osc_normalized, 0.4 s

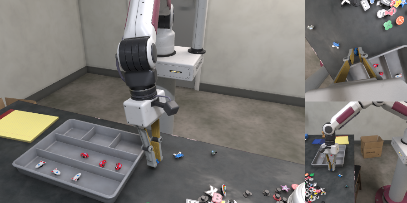R 659 216 34, 4 17 -98, 98 -21 0, 17. Camera 1122 386 466, -82 -31 -47, -36 93 1

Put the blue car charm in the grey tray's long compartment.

[0.013, -0.250, 0.368, 0.002, 0.003, -0.353, 0.83]
